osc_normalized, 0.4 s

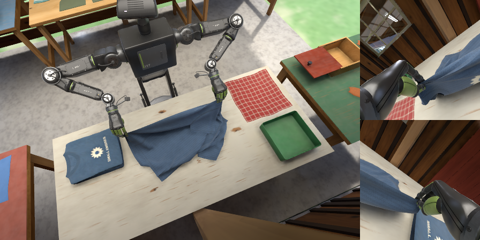R 398 -308 161, 45 0 -89, 89 -1 45, 0, tips 15 50 120, 23 58 127, 3 51 125, -12 47 122, -28 49 109. L 398 299 159, 44 0 -90, -90 0 -44, 0, tips 15 -36 125, 21 -51 126, 8 -52 126, -12 -47 122, -28 -49 110. Base. Camera 886 -105 1138, -42 12 -90, 36 93 -4

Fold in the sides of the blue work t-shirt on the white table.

[-0.311, -0.001, -0.329, 0.005, 0.085, 0.000, 1.00, 0.000, 0.000, 0.000, 0.000, 0.000, 0.000, 0.000, 0.000, 0.000, 0.000, 0.000, 0.000, 0.000, 0.000, 0.000, -0.308, 0.001, -0.332, -0.007, 0.093, -0.011, 1.00, 0.000, 0.000, 0.000, 0.000, 0.000, 0.000, 0.000, 0.000, 0.000, 0.000, 0.000, 0.000, 0.000, 0.000, 0.000, 0.000, 0.000, 0.000]
